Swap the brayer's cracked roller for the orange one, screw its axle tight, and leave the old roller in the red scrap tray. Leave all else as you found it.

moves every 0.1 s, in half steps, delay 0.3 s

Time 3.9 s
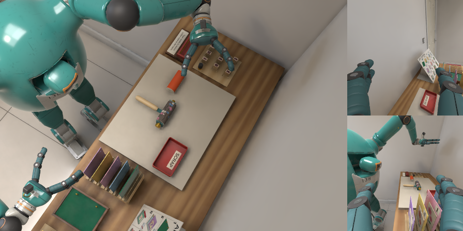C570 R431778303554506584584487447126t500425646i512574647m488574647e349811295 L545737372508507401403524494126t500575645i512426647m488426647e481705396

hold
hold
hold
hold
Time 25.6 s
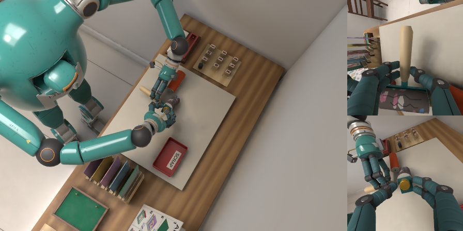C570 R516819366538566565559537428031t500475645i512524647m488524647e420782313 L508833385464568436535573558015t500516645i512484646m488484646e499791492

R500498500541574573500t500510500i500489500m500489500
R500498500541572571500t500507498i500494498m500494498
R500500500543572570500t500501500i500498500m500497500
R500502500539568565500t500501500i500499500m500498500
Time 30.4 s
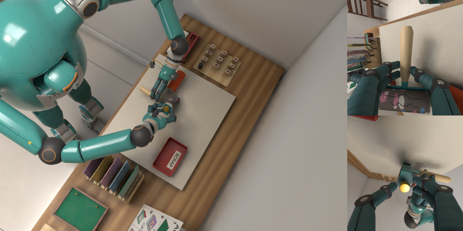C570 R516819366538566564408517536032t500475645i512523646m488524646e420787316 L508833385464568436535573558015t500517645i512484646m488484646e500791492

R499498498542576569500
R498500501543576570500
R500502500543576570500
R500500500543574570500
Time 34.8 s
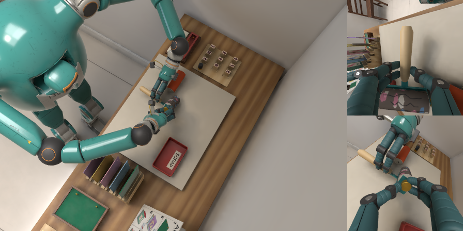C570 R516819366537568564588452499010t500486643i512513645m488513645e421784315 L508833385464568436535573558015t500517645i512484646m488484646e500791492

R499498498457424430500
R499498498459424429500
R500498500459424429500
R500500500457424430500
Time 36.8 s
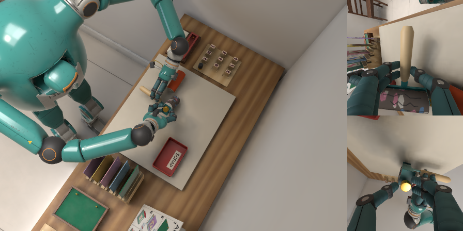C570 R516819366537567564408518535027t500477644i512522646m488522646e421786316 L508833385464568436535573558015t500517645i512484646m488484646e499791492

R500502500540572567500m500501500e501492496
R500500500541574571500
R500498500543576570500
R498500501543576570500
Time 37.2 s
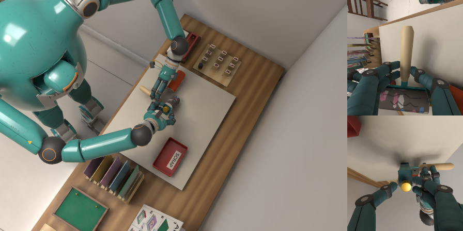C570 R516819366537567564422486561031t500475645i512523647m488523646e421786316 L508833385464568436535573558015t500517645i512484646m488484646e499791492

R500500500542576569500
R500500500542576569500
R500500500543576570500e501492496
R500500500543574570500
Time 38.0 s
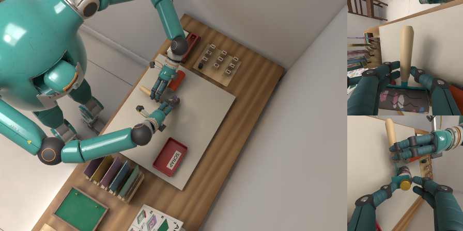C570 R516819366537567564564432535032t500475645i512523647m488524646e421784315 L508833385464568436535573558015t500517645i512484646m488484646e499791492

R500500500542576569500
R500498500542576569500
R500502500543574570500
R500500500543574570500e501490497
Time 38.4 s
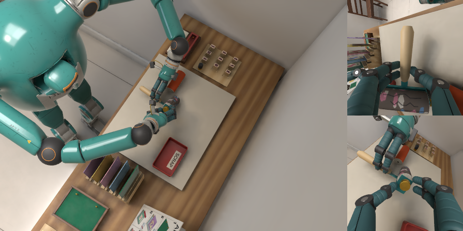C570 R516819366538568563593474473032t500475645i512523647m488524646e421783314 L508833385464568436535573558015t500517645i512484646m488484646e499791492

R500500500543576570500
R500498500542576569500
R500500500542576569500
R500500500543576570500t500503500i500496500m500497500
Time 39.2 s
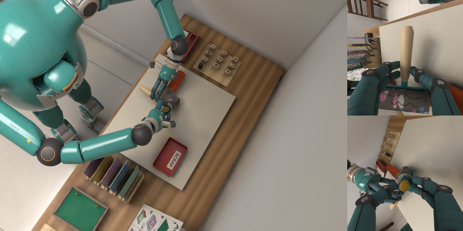C570 R516819366537567564489571431025t500478645i512520647m488521646e421780313 L508833385464568436535573558015t500517645i512484646m488484646e499791492

R498498501523544541500t500509497i500493498m500493498
Rt500521491i500484494m500484494
Rt500529485i500480490m500480490
R498500501496494495500t500526486m500480491
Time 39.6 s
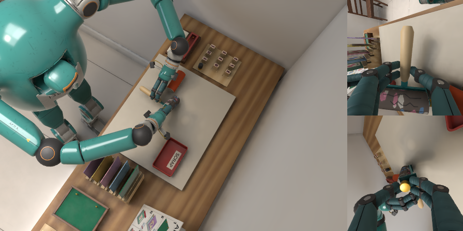C570 R516819366537568564433567468016t500482645i512514646m488515646e421778313 L508833385464568436535573558015t500517645i512484646m488484646e499791492

R497500499482468470500t500525487i500480491
R499500498468440445500
R500500500460428433500
R500500500457426430500t500524488i500481492
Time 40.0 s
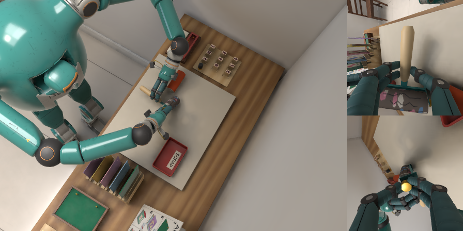C570 R515819366537568563442570459010t500486643i512513645m488514645e421778313 L508833385464568436536573558015t500516645i512484646m488484646e499791492

R500500500457424430500e500504500
R500500500457424430500
R499500498457424430500
R499500498458424431500t500523488i500483492m500482492
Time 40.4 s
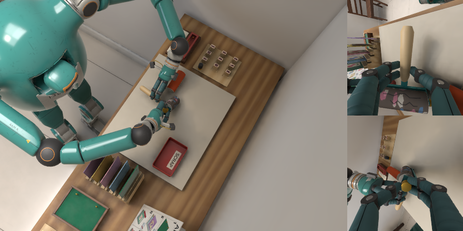C570 R515819366537568563513564424010t500486644i512513645m488514645e421780313 L508833385464568436536573558015t500516645i512484646m488484646e500791492

R500500500458424431500t500522489
R502500499459424429500i500484493m500483493
R502500499459424429500e498502501
R499500498457424430500t500521489
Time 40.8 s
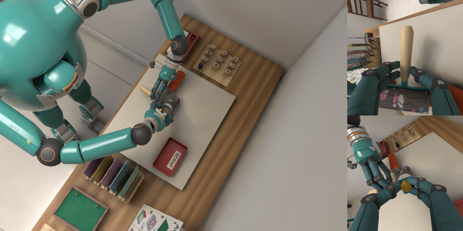C570 R515819366537568563577516438010t500485644i512512645m488514645e421782314 L508833385464568436535573558015t500516645i512484646m488484646e500791492

R500498500457424430500
R500498500460424431500
R500498500458426431500
R501498497457426430500
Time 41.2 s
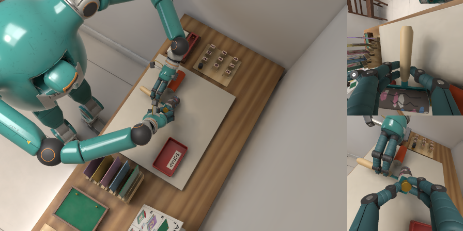C570 R515819366537568563592464484010t500485644i512513645m488514645e421783314 L508833385464568436535573558015t500516645i512484646m488484646e500791492

R499498498457424430500
R500498500459424429500
R500498500459424429500e500498500
R499500498457424430500
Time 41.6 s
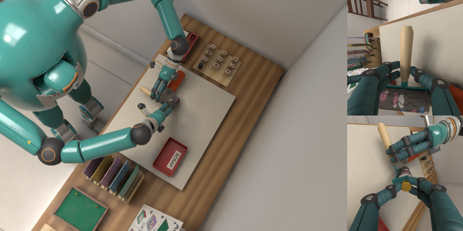C570 R515819366538568563545427551011t500486644i512513645m488514645e420785315 L508833385464568436535573558015t500516645i512484646m488484646e500791492

R500498500457424430500t500520490i500484493m500483493
R498500501458424431500
R498500501458424431500
R500500500457424430500
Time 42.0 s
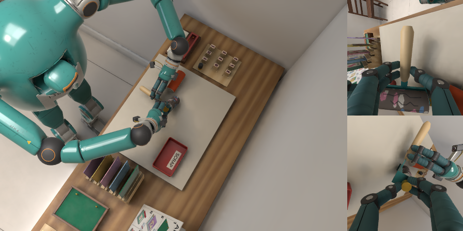C570 R516819366538567563479439577010t500486644i512513645m488514645e420785315 L508833385464568436535574558015t500516645i512484646m488484646e499791492

R500500500457424430500
R499500503461430435500t500515493i500488495m500487495
R499500503477456459500t500505498i500496498m500496498
R498500501491482484500t500499500i500501500m500501500
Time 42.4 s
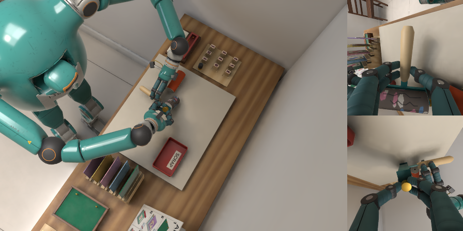C570 R516819366537568564419490558010t500486644i512513645m488514645e420786316 L508833385464568436536573558015t500516645i512484646m488484646e499791492

Rt500498500i500502500m500502500
Rt500498500i500503500m500504500
Rt500497500i500504500m500504500
Rt500494501i500508501m500507501
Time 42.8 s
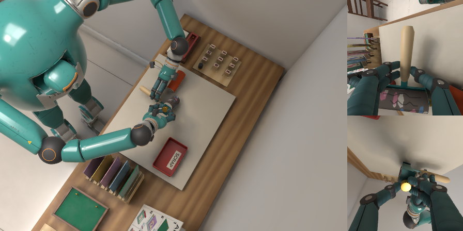C570 R515819366537567564408519534014t500483644i512514646m488515646e420786316 L508833386464568436536573558015t500517645i512484646m488484646e499791492

Rt500492501i500508501
Rt500494501
R502500499502506506500t500498500m500502500e501494496
R502500499517532528500m500502500
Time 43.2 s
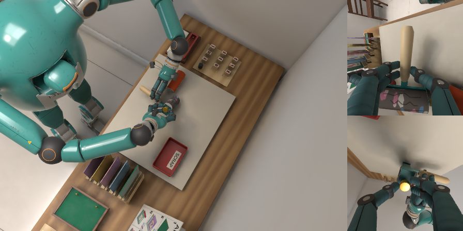C570 R515819366537567564408519534027t500477645i512521646m488521646e420786316 L508833385464568436535573558015t500516645i512484646m488484646e499791492

R500500500534560554500t500501500
R500498500542572567500
R500500500542574569500e501492497
R501500502543576570500
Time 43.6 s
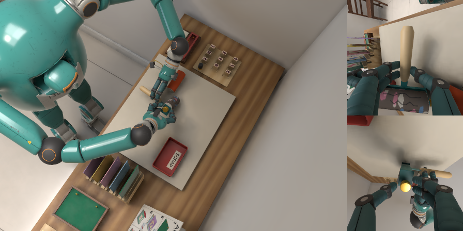C570 R515819366538567564413502549032t500475645i512523646m488523646e420786316 L508833385464568436535573558015t500516645i512484646m488484646e500791492

R500498500543576570500
R500502500543574570500 L500500500
R500502500543574570500
R500498500543576570500
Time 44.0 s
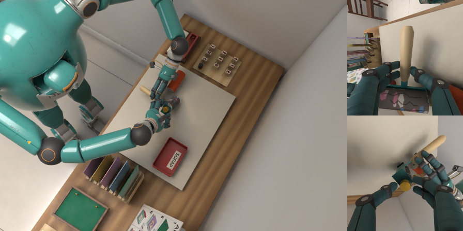C570 R515819366538567564473442577031t500475645i512523646m488524646e420785315 L508833385464568436535573558015t500516645i512484646m488484646e499791492

R500498500541576571500e500490494 Lt500472486i500522490m500523490
R500500500541576571500
R499500498543576570500
R500500500542576569500
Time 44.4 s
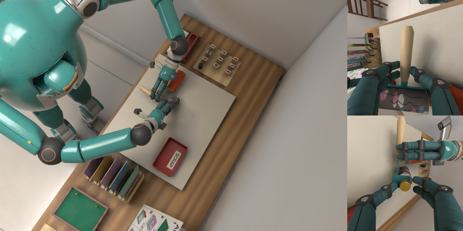C570 R515819366537568563548427549031t500475645i512523646m488524646e421784315 L508833385464568436535573558015t500516645i512484646m488484646e499791492

R500500500542576569500
R500500500543576570500e501490497
R500500500543576570500
R500498500542574569500
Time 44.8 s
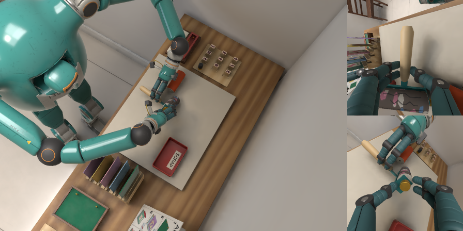C570 R515819366538568563589454497031t500475645i512523646m488524646e420784314 L508833385464568436535573558015t500516645i512484646m488484646e500791492

R498502501543574570500
R500500500543576570500
R500500500543576570500e501490496
R500500500543576570500
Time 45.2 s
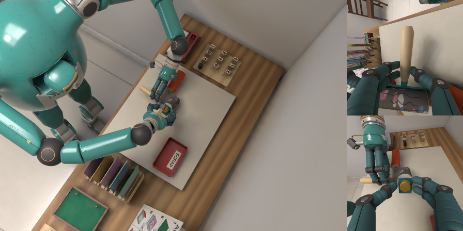C570 R515819366537568564580511441031t500475645i512523646m488524646e421782314 L508833385464568436535573558015t500516645i512484646m488484646e499791492

R502500499543576570500t500504500i500496500m500496500
R500500500540576569500t500511500i500490500m500489500
R500500500540576569500t500507498i500495499m500495499
R500500500543576570500t500502500i500498500m500498500e500486494
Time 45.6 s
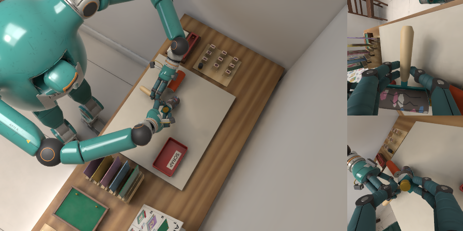C570 R515819366537567564519562424031t500475645i512523646m488524646e421781313 L508833385464568436535573558015t500516645i512484646m488484646e499791492

R500500500541570565500t500501500i500499500m500499500
R499498498525544540500t500513496i500490497m500490497
R499498498t500524489i500481493m500481493
Rt500525487i500480492m500480492
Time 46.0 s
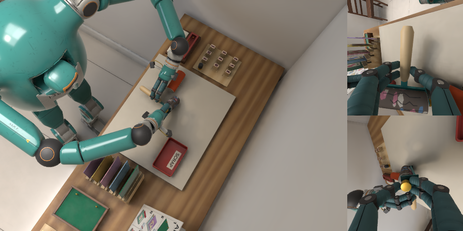C570 R515819366537568564446572456019t500482645i512517646m488518646e421779313 L508833385464568436535573558015t500516645i512484646m488484646e499791492

R499498498496494495500t500520490i500482493m500485494
R499498498482468470500t500520490
R499498498466440446500i500483493
R499500498458428433500t500519491m500486495
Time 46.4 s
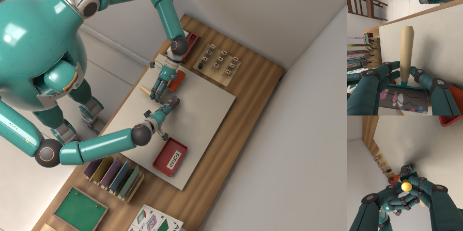C570 R515819366537567564434568467011t500486644i512515646m488513645e421778312 L508833385464568436536573558015t500516645i512484646m488484646e500791492

R500500500457424430500
R500498500459424429500
R499498498459424429500
R501498497457424430500t500519491i500484494m500487495e500502500
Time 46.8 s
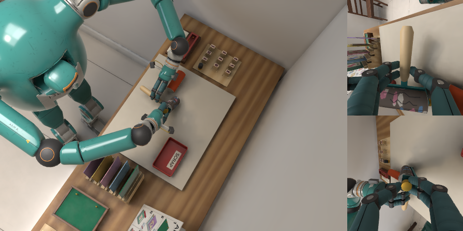C570 R515819366537568563495570429011t500486644i512515646m488513646e421780313 L508833385464568436536573558015t500516645i512484646m488484646e500791492

R501498497457426430500t500518491i500485494m500488495
R499498498459426429500t500518492
R499498498459424429500t500517492i500486494m500489495
R502498499458424431500
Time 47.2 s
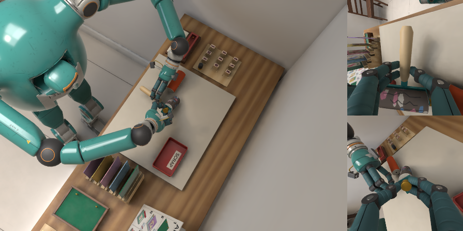C570 R515819366537568563565530430011t500486644i512514646m488513646e421782313 L508833385464568436535573558015t500516645i512483646m488484646e500791492

R502498499458424431500
R500498500457424430500e498498501
R499498498459424429500
R499496498459424429500
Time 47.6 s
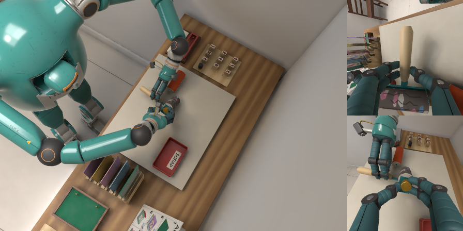C570 R515819366537568563593478469011t500485645i512514646m488513645e420783314 L508833385464568436535574558015t500516645i512484646m488484646e500791492

R500500500457426430500
R500498500457426430500
R500498500457424430500
R500498500458424431500
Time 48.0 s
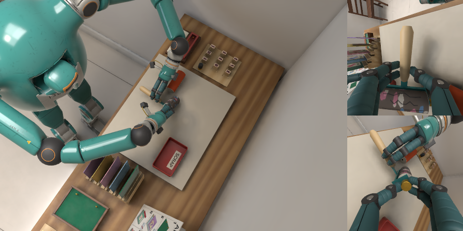C570 R515819366538568563560430539011t500485645i512514646m488513645e420784315 L508833385464568436535574558015t500516645i512484646m488484646e499791492

R497498499458424431500e499498498
R498498501459424429500
R500500500459424429500
R498502501458424431500
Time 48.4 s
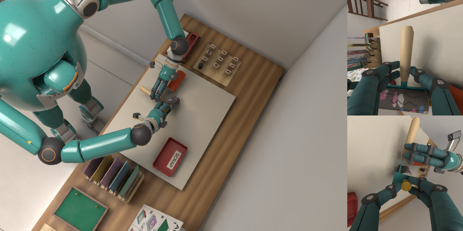C570 R515819366537568563499432573011t500486644i512514646m488513645e420785315 L508833385464568436535574558015t500516645i512484646m488484646e499791492

R499500503457424430500
R499500503457424430500
R498500501461430435500
R497496497475456460500
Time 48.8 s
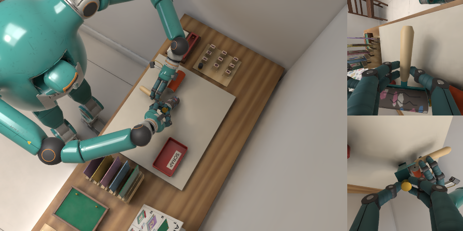C570 R515818366538567564424483563011t500486644i512514646m488513645e420786316 L508833386464568436535573558015t500516645i512484646m488484646e499791492

R496492493491484486500e497492490
R495490491
R493490492500500500500
hold
